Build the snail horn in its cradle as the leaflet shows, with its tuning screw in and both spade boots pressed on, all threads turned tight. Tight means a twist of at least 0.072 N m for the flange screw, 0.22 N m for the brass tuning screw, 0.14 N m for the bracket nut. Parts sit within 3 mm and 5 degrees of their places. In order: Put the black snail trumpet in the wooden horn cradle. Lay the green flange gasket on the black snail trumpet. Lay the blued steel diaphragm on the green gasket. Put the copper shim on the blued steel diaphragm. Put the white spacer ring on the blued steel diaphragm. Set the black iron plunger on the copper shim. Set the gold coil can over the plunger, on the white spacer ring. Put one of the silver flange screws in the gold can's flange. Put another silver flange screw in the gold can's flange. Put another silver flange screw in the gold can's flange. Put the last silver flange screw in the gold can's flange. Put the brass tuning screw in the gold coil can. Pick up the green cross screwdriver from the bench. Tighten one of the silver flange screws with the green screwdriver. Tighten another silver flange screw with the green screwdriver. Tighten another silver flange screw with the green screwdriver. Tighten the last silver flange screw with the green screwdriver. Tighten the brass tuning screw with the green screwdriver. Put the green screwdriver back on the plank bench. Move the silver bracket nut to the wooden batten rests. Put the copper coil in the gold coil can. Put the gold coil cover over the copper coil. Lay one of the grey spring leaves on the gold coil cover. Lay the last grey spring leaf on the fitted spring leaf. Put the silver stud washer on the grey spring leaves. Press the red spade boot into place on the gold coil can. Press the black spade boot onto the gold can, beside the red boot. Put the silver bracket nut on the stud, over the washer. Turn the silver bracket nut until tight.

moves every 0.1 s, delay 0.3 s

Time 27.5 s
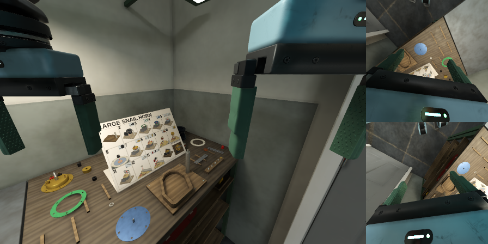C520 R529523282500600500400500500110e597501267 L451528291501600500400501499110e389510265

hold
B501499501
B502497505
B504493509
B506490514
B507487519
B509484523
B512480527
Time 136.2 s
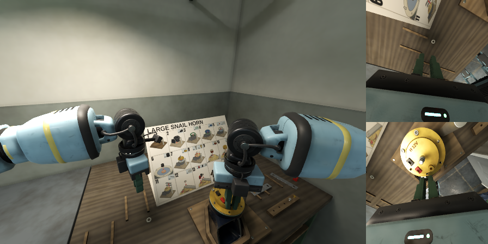C520 R533590317500600500599500488008e603535284 L463585329500600500557500418017e400535285

hold
R500502500
R500505500500501499500
R500505500
R500504500
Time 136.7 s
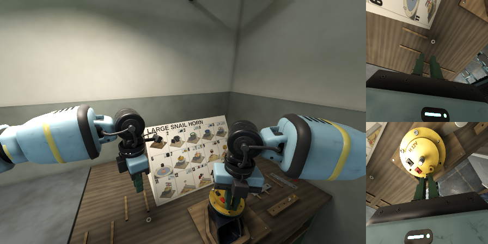C520 R533591317500600500599500489008e603535284 L463585329500600500557500418017e400535285

R500504500
R500504500
R500503500
R500503500
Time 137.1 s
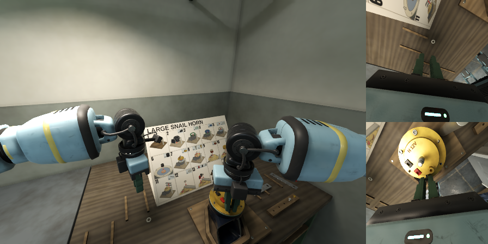C520 R533593317501600500599499488008e603536284 L463585329500600500557500418017e400535285

R500504500
R500505500
R500505500
R500505500
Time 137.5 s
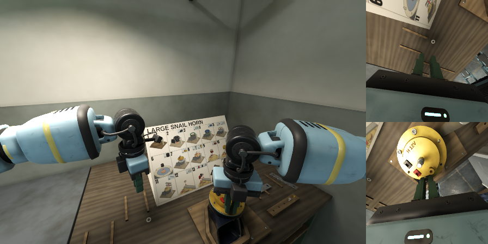C520 R533594317501600500599499488008e603536284 L463585329500600500557500418017e400535285

R500504500
R500500500
hold
hold
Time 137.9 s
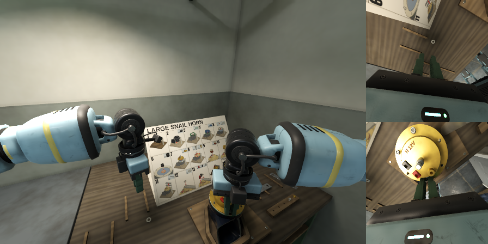C520 R533596317500600500599500488008e603537284 L463585329500600500557500418017e400535285

hold
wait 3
R500499500500500500508
hold
hold
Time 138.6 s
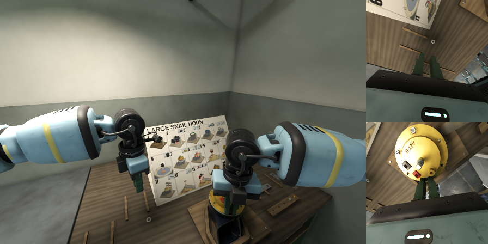C520 R533596317500600500599500488008e603537284 L463585329500600500557500418017e400535285

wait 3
R500491500
R503482501500500500505
R515478505
R530480510
